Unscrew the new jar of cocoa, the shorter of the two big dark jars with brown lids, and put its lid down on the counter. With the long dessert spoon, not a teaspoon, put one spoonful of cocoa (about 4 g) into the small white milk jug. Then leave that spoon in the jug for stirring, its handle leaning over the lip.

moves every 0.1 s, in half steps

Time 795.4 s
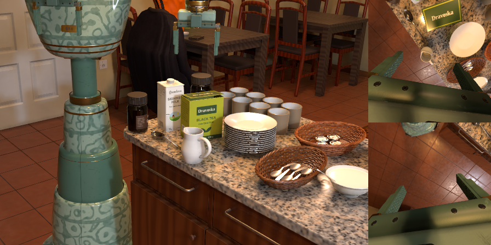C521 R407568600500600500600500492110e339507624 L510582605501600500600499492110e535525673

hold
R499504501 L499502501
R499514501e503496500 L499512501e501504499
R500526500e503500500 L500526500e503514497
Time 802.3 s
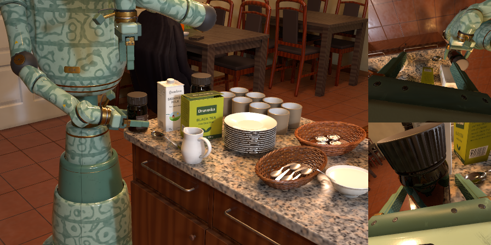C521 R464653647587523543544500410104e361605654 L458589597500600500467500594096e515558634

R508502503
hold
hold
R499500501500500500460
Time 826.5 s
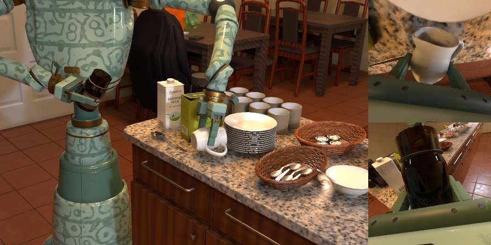C521 R431623613594523477476501403073e313585639 L519647587487597482536487408074e532553657

L503488489520502453500
L502490490521504452500e463490434
L500492492521504452500e453488427
L500494492520504450500e450502432
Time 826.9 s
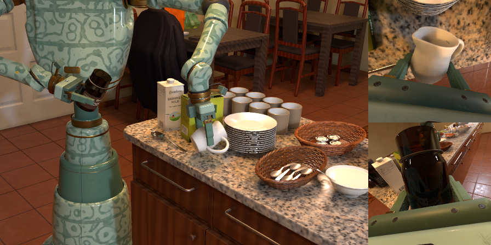C521 R431623613594524477476501403073e313585639 L519646585520598497530490405074e524551644

L498498491520504450500
L496504493520506450500e436528434
L495504491517506450500e434534444
L495504494517506450500e429544448
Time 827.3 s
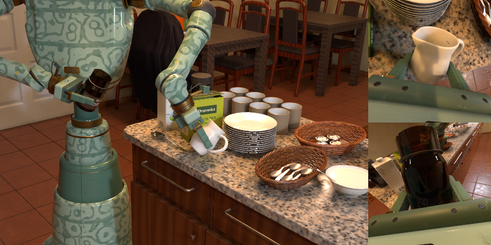C521 R431623613594524477476501403073e313585639 L519646583554584508524493403074e512556631

L493502493517506450500e422546452
L492504494516508448500e420556461
L492504494514508450500e417562470
L492504494514508450500e413570481
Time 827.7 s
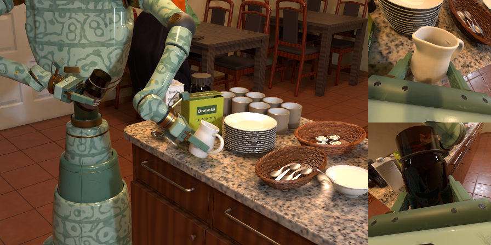C521 R431623613594524477476501403073e313585639 L518647581580558513518497402074e496566623

L492502491513508451500e411578491
L490502495511506458500
L493500498507506469500
L496500501504504480500
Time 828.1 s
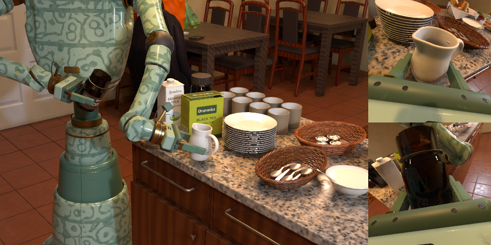C521 R431623613594523477476501403073e313585639 L516647579594531512513499401074e480580622

L499500501
hold
hold
L499498501501500499500
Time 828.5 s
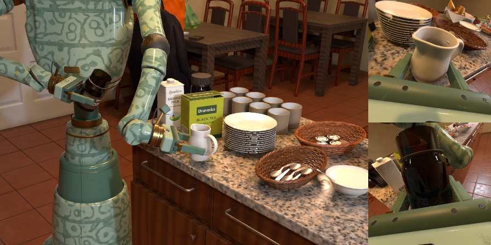C521 R431623613594523477476501403073e313585639 L516648579595528512512500401074e477582623

hold
hold
hold
L500502503
L501506501
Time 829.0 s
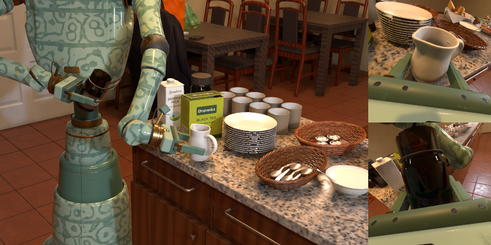C521 R431623613594523477476501403073e313585639 L516648579595527512512500401074e477582623

L500510500
L499512501
L499510501
L499506501
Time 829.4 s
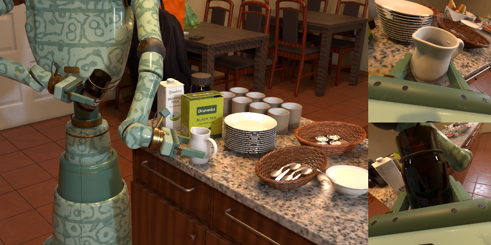C521 R431623613594524477476501403073e313585639 L516650579595527512513500401074e474585624

L500502500
L501502501500500500526
hold
hold
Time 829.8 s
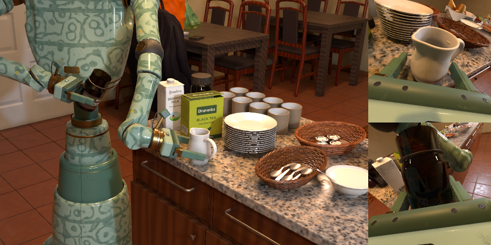C521 R431623613594523477476501403073e313585639 L516651579595527512513500401100e473586625

hold
L496498501
L485494498
L469490495
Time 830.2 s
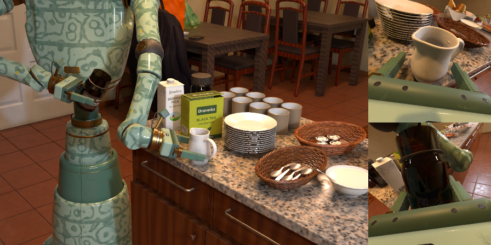C521 R431623613594523477476501403073e313585639 L515651579595527512513500401100e472586625

L447484494
L428476495500500503500
L419464497498502513500
L420452504497506524500e549422467
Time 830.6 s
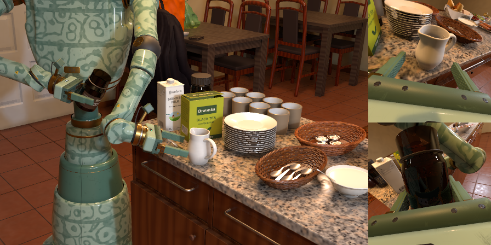C521 R431623613594523477476501403073e313585639 L501646578594531511511500401100e472581621

L429438510498508537500
L431428519497510548500
L428420521498512555500
L424416523499512559495
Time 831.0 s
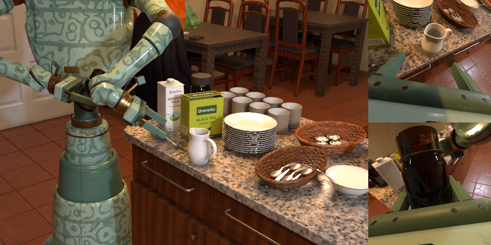C521 R431623613594523477476501403073e313585639 L486632580580560501502500400100e489560618

L422416524502512560500
L419420529502512560500
L418432546505512560495
L420448566506514561500
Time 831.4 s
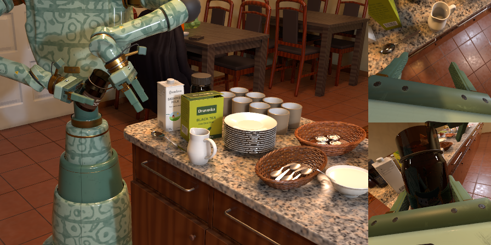C521 R431623613594523477476501403073e313585639 L469616587547588496492500400090e503548624

L420462582509514561495
L421470592509512559500
L436478579510510547495
L456484558508508536500
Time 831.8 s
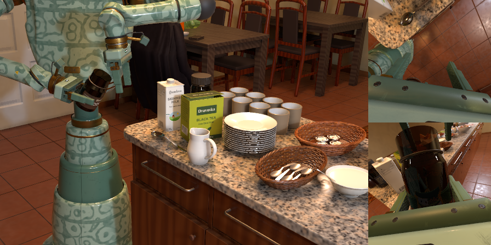C521 R431623613594523477476501403073e313585639 L453609604509600498482499402080e514549632

L475492533506504522495
hold
L497500503501500501495
hold
